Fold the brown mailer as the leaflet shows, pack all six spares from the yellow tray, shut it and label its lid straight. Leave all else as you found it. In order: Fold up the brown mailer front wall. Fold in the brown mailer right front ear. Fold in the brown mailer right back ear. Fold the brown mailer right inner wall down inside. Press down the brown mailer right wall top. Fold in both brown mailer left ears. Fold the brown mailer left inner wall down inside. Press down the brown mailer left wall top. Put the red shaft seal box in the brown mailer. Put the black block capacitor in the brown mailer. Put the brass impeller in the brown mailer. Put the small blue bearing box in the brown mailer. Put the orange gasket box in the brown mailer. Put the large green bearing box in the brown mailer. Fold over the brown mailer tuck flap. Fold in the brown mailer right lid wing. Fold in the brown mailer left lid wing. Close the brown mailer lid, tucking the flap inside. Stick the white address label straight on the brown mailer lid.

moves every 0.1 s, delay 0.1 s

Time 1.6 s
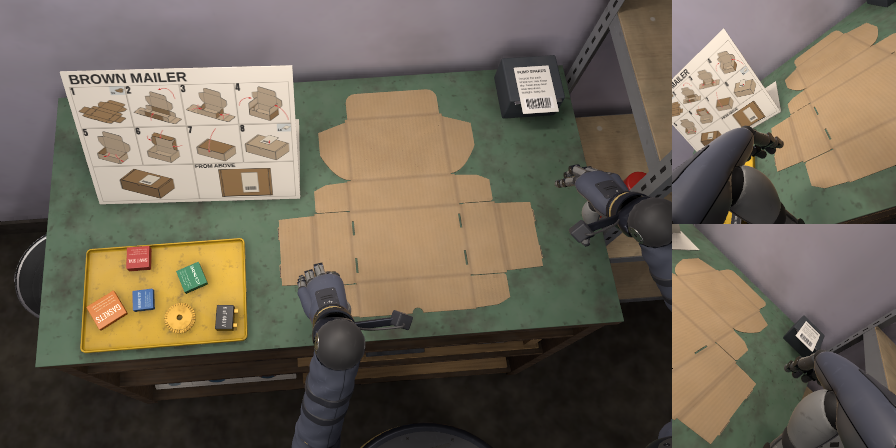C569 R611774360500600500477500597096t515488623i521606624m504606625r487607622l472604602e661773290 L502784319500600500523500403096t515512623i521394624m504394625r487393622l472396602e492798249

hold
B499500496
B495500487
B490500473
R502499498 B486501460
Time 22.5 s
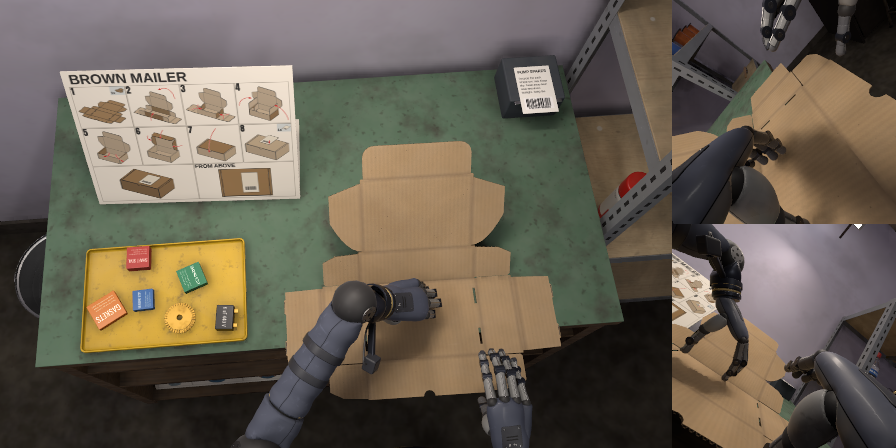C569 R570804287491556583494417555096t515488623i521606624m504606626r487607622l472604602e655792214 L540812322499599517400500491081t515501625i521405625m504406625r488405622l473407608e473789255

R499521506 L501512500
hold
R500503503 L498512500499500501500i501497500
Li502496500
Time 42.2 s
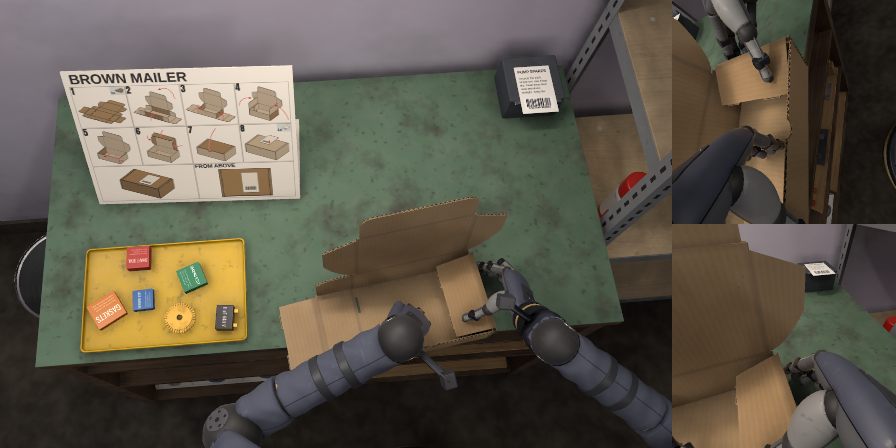C569 R569801330443581513537511592095t514492623i521602625m504602625r488603622l473599605e651785256 L532808306470594481439466428096t516512623i521398625m504394625r487393622l472396602e461775265

Rt496505501 L501508500496500502500
Rt497505501 L503499501495491502500m502480495
L506489503495481501500i500501500m501492499r500503500l500502501
L511486506501477494500i500510500m499516501r500512500l500508504
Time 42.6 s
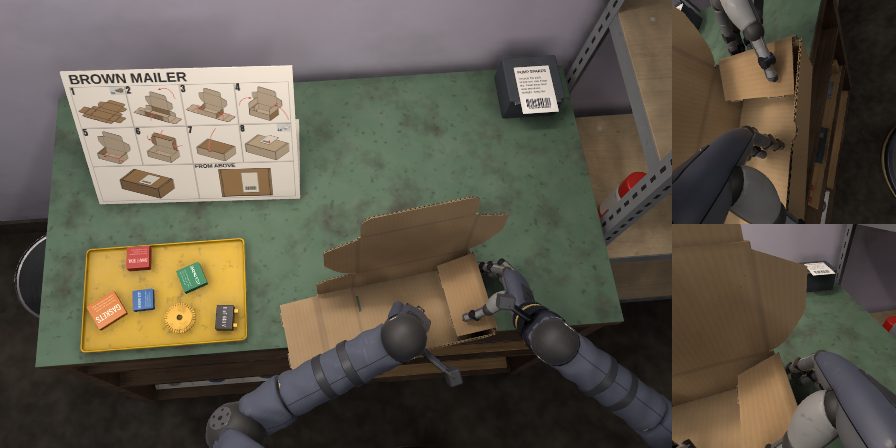C569 R570802330443581513537512592094t514493624i521602625m504602625r488603622l472599605e651785256 L533806306473593474451463421096t515512623i521399626m506379622r487394622l472397602e464775266

L514487505509477486500m498525503l500508504
L514491502513477481500i500507499m499517501r500510500
Rt498502500 L513493502514477480500l500504502
L514494503515478481500m500505500
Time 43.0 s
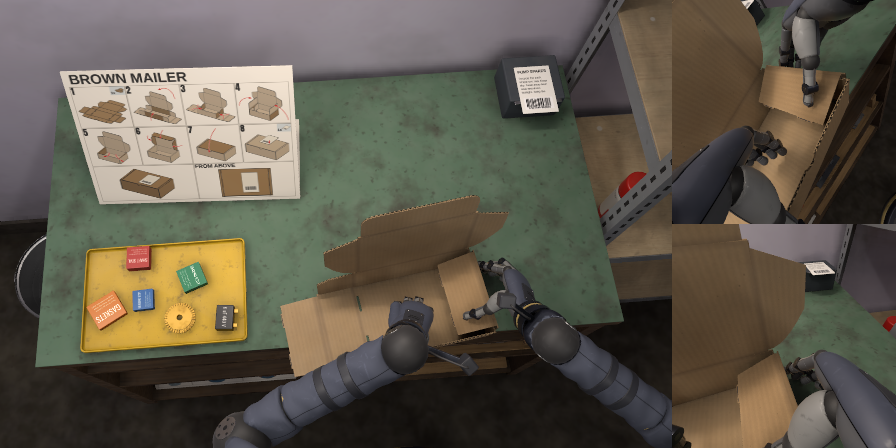C569 R570801330443581513537511592092t514495624i521602625m504602625r488603622l472599605e651785256 L541802308505599486475488404091t515512623i521409626m504405625r488407622l472405607e464782259

R500502501t499501500 L516494503514478481500t500489503i500505500m500503500e503520475
L519496504510479483500t500498501i500500499
L523499506506481486500t500492501i500499500m500501500
L527501507503483488500t500494501i500499500m500502500
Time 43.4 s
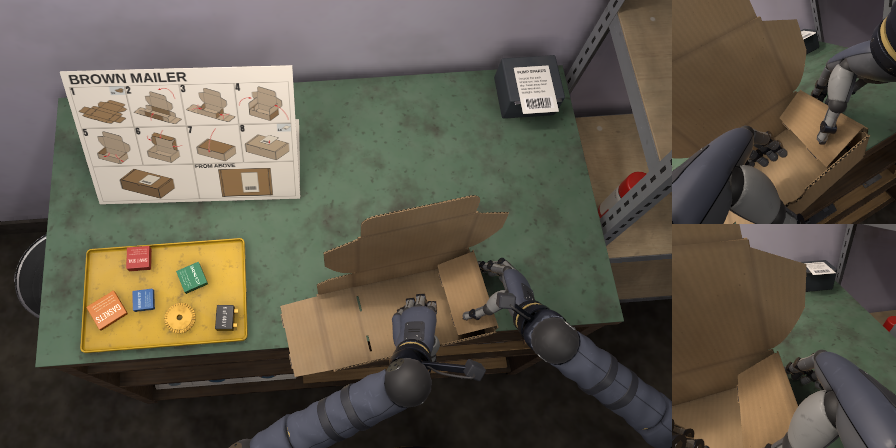C569 R570802330443581513537511592093t514494624i521602625m504602625r488603622l472599605e651785257 L550800311531595507506506400083t515506625i521410625m504407625r488408622l472406608e470790250

Rt499502500 L527502508500485489500t500489502i500503501r500498500l500498499
L519504509493489492500t500498499i500497500m500498500
R500501501500500500500t499505502i500497500m500497500r500497500l500501500 L509506510486494495500
R500499508495497501500t499504502i500498500 L503505507489498498500t500502498
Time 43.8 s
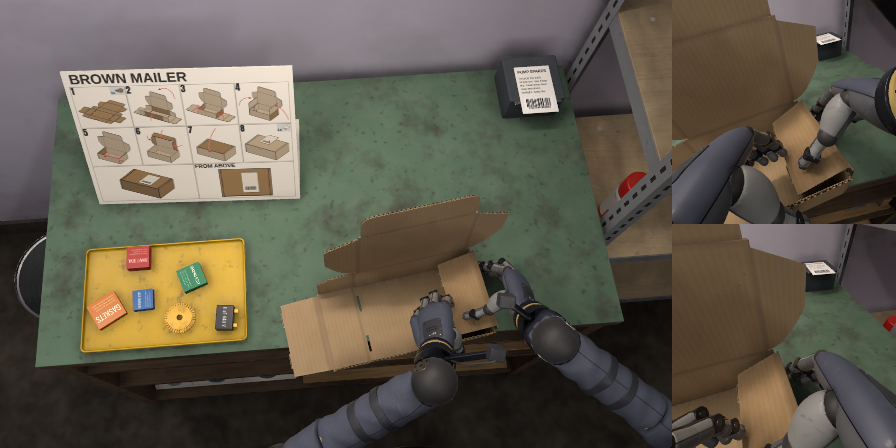C569 R570802330443581513537511592092t515495624i521602625m504602625r488603622l472599605e651785257 L558801314541591507522498403075t515499625i521409626m504408625r487406622l472405607e480794250

R499497514489495503500t500504502i500498500m500496500l500499501 L500502503495500499500l500501501
R500494514486495505500t501506501m500499501r500495500l500497502 L500501500i500499500
R501494509486496505500t501508500i500497501m500499500 Ll500500501
R503495506489497505500t501505500
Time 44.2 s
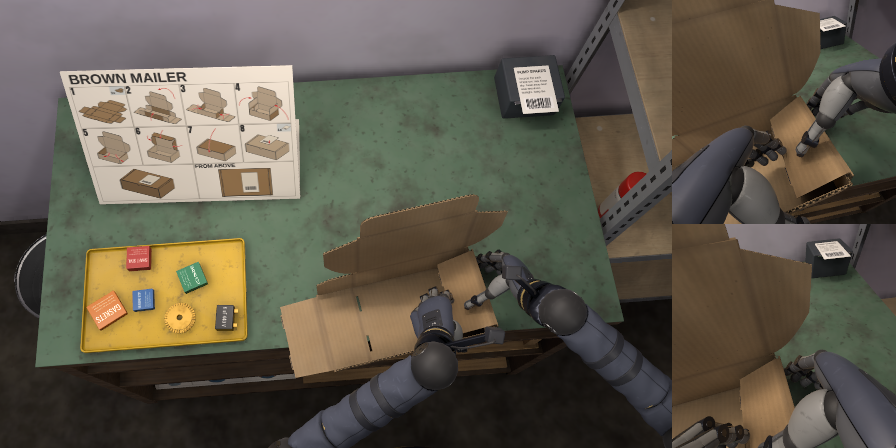C569 R570800335439579496530528591084t515501626i520600625m504598625r488598622l472597606e650782262 L559802315542591500523490403079t515500624i521406625m504406625r487406622l472405607e483794252

R504497504492496505500
R504498504493496506500t500502499i501497500m500499500r500498500l500499501
R504499505493495506500t500503500m500498501
R503499505493495505500t500505500i500496501m500497501r500498500l500498501
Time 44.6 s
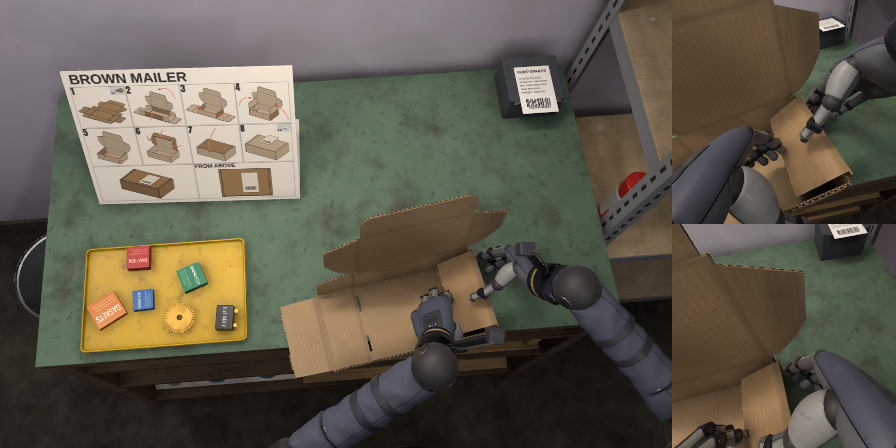C569 R571799336433571480520544588076t515506625i521596626m504597625r488594622l472595607e650779266 L559802315542591501523490403079t515500624i521406625m504406625r487406622l473406608e483794252

R503499505492495505500t500507500i500495501m500496500r500497500l500498501
R503500505492495506500t500507500i500495501 Li499500500
R504500505492494507500t500507500i500494500m500497500r500498500
R504501504495492507500t500507499i500493500m500496500r500497500l500497501
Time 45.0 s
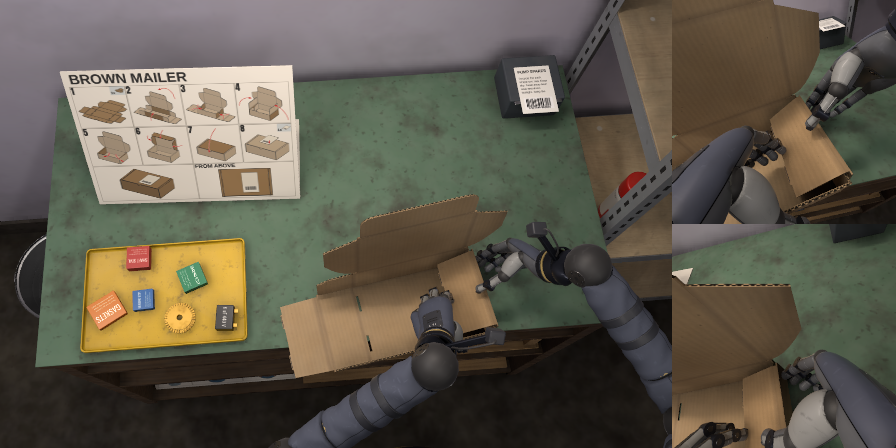C569 R573798338429562467509555583064t516514625i520592627m504593625r488592622l472593608e649778269 L559802315542591501523490403079t515500624i521406625m504406625r487406622l473406608e483794252

R504503505499490508500t500508499i500492500m500495500r500496500l500497501 Li500501500
R504504505500488509500t500510498i500490499m500492499r500493500l500494501
R504503505500487509500t500511497i500489498m500491499r500492500l500493500
R503503506501486510500t501512497i501488498m500491499
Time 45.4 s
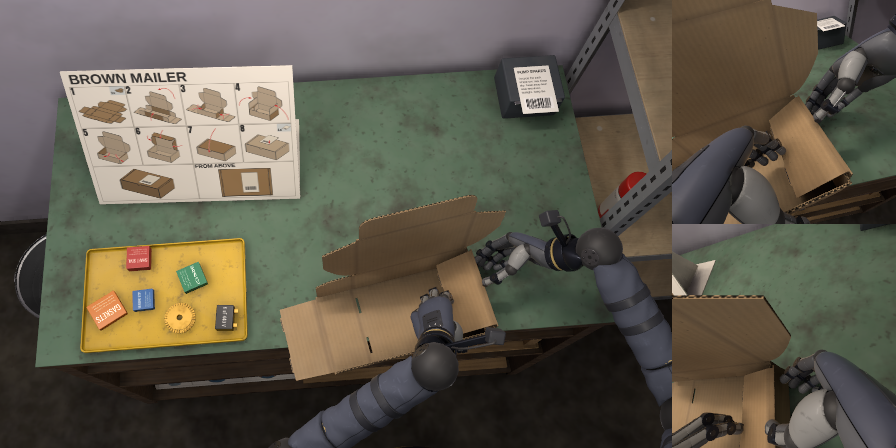C569 R574799339428553455491556582046t516523624i520584626m505586625r488586622l473587609e648778270 L559802315542591501523490403079t515500624i520406625m504406625r487406622l473406608e483794252

R503504506502486510500t499490501i501499500m499498501r500498500l500498500 Li501500500
R502504503508490509500t499486502i501500501m499497501r500497500l500497500
R501504500515496508500
R501505498519500508500m500498500
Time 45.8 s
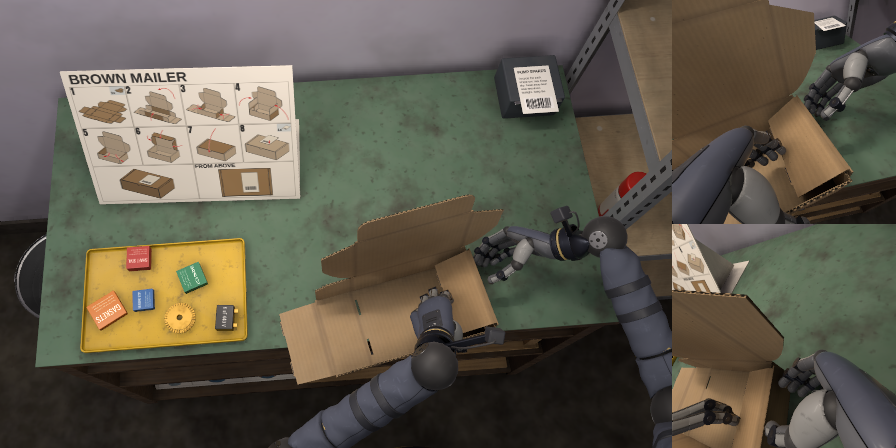C569 R576801341429548449469543585047t515517624i521578626m504579625r488580622l473581609e646779270 L559802315542591501523490403079t515500624i521406625m504406625r487406622l473406608e483794252

R501505498519502509500t500498500i501501500l500501500
R499506497517510510500m500501500
R496506495514519510500t500497500i500504500m500503500r500502500l500503500
R498503496508518507500
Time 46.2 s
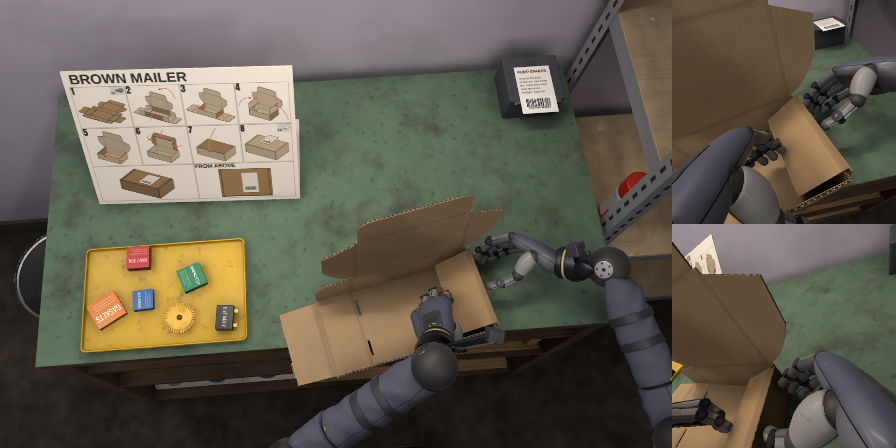C569 R575803341417549473478516596050t514514624i521580626m504580625r488580622l473582609e648788255 L559802315542591500523490403079t515500624i521406625m504406625r487406622l473406608e483794252

R500500499503511504500t501497500i500504500r500503500l500502500
R500500502500506502500t501495501m500503500r500503500l500503500
R500501502500505501500t502495501i500502500r500503500l500503500 Li501501501
R500501502500504501500t502495500i500503500m500504500r500504500l500503500e502500496
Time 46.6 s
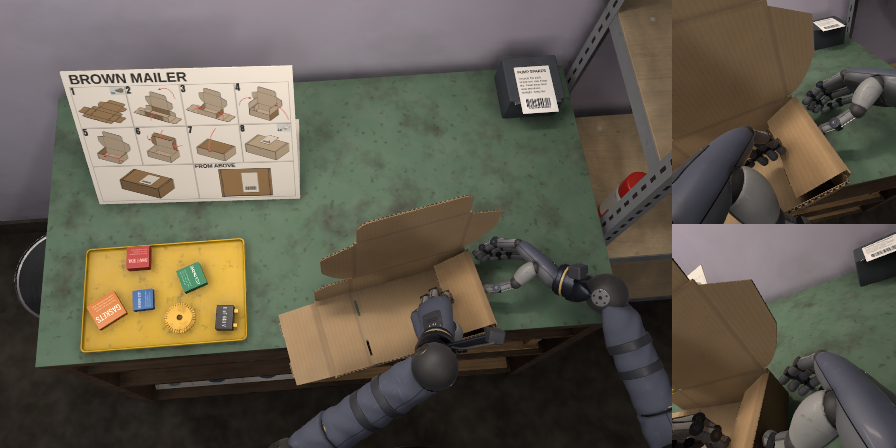C569 R575803341412546486490512599059t513509625i521583626m504583625r488584622l472586609e648790250 L559802315542591500523490403079t515500624i521407625m504406625r487406622l473406608e483794252

R500501501500504501500t503495500i500503500m500504500r500504500l500503500
R500501501500504501500t503494500i500504500m500504500r500504500l501500501
R500501502500504501500t503493500i500504500m500504500r500504500l501501500
R498501502500500501500t503493499i500504500m500503500r500503500l500503499
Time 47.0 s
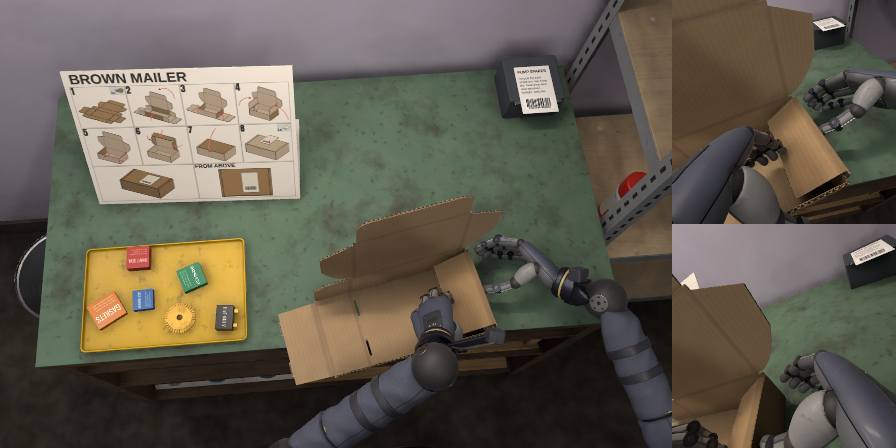C569 R576803342411545491495511599069t514504625i521588626m504588625r488589622l473589609e648791248 L559802315542591501523490403078t515500624i521407626m504406625r487406622l473406608e483794252

R497500503500496500500t503494499r500502500
R497500502500496500500 Li501499499
R498500501
Rt502500500
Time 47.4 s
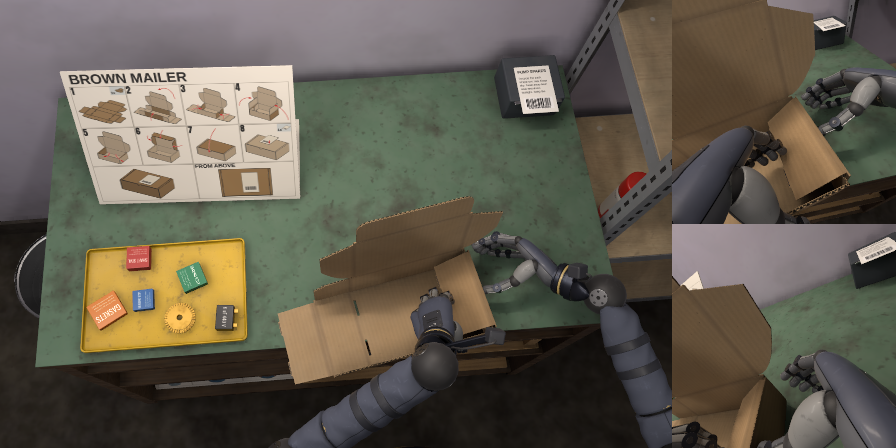C569 R575803343411544487491511599075t516500624i521590626m504590625r488590622l473590609e647790250 L559802315542591500523490403078t515500624i521407625m504406625r487406622l473406608e483794252

hold
R499500500499500500500t502499501i500502500m500503500r500503500l500504498 Li500499500
R498500501500497500500 Li500499500
R497500503500495500500t502497500i500503500m500504500r500504500l499505498
R497501503500494501500t502496500i500503500m500503500r500503500l499506498
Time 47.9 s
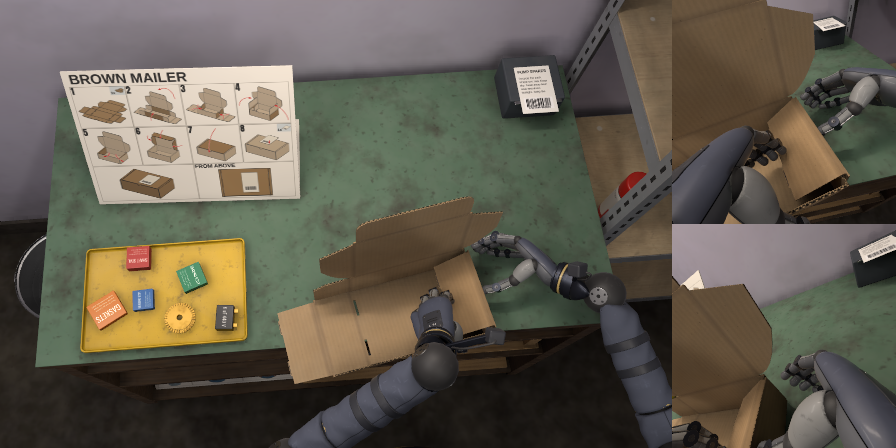C569 R574803343412544484488511599078t516499625i521592626m504592625r488593622l473591608e647790253 L559802315542591501523490403079t515500624i521407625m504406625r487406622l473406608e483794252

R497500503500494501500t501494500i500505500m500505500r500505500l499506498
R497500503500494500500l499505498 Li500498500
R496500503501494500500
R494499503504487500500t499502500l500502499
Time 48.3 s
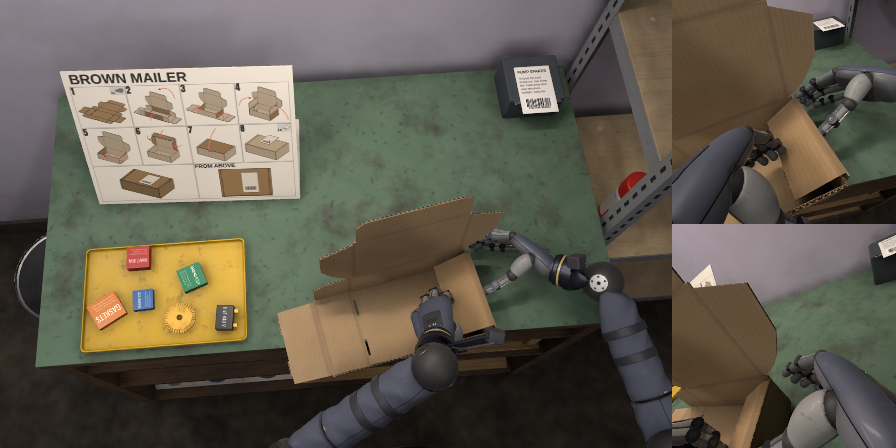C569 R573803344413543476478511597089t516493624i521597626m503597625r488598622l472597606e644789257 L559802315542591501523490403079t515500624i521406625m504406625r487406622l473406608e483794252

R491497501506480500500 Li499499500
R492497501505484501500
R497499500t499501500
hold
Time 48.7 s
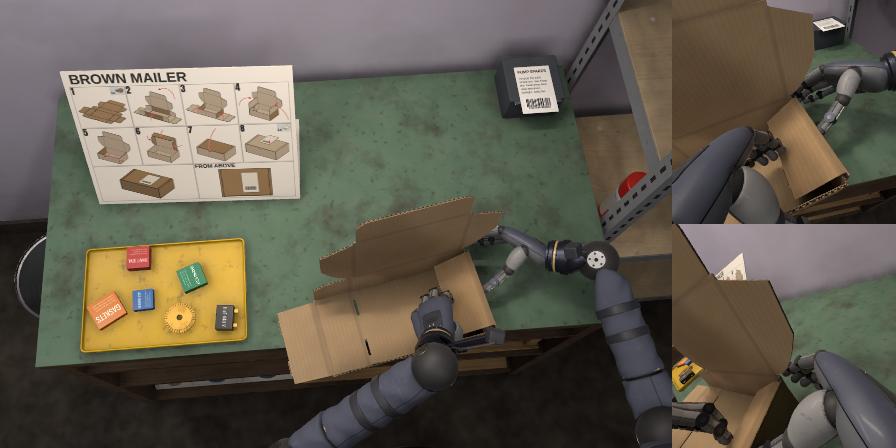C569 R570802344419545461459505591087t516495625i521598626m503598625r488598622l472598606e640786264 L559802315542591501523490403079t515500624i521406625m504406625r487406622l473406608e483794252

hold
Li500501500
hold
hold
